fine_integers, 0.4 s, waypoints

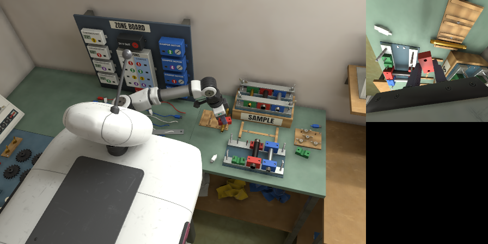R 695 -174 985, 12 -27 -95, 91 42 -1, 29. Base. Camera -185 -329 2034, 60 24 -76, 29 -95 -8
69475,-17370,98495,15499,24266,-2454,2950,0,0,0

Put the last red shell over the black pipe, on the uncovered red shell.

66002,-31382,98234,19716,20831,-3611,0,0,0,0
